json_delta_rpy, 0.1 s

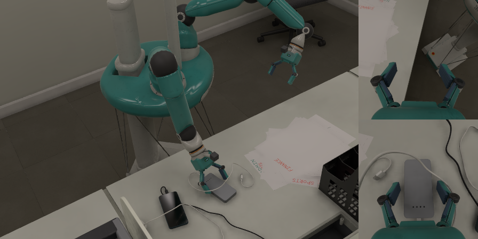R 353 -561 21, 54 -34 -77, -53 -85 0, 85. L 529 9 120, -38 -55 -74, -83 56 0, 96. Camera 581 -1623 1276, -24 72 -65, 97 25 -8

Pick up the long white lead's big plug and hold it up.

{"right": {"position": {"x": -4.7, "y": 2.9, "z": 8.6}}}
